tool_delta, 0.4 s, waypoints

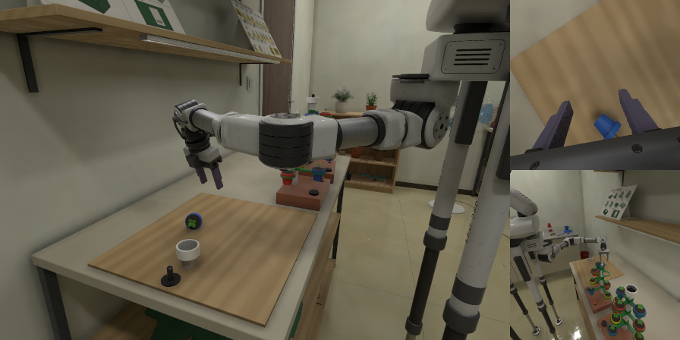R -133 301 831, 20 95 23, 76 0 -65, 63. Base. Camera 434, 0 30 95, 100 -1 0

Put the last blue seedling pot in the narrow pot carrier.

R447514515520536460500 B500500500
